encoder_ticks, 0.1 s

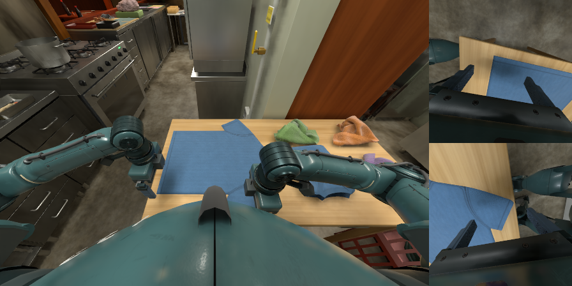R joints 51 39 -71 140 64 -107 2, 258 -121 883, 0 0 -100, -100 0 0, 110. L joints 50 52 -61 129 68 -101 -21, 335 192 883, 0 0 -100, 100 0 0, 110. Torso joints 393. Base. Head 0 49. Camera 107 0 1318, 66 0 -75, 0 -100 0
2626,2496,1235,3639,2782,833,2065,110,2613,2638,1349,3520,2825,899,1810,110,393,0,0,2048,2049,2603

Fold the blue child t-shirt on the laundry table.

2639,2507,1204,3636,2774,860,2067,93,2604,2640,1342,3516,2813,909,1805,91,392,0,0,2048,2050,2603
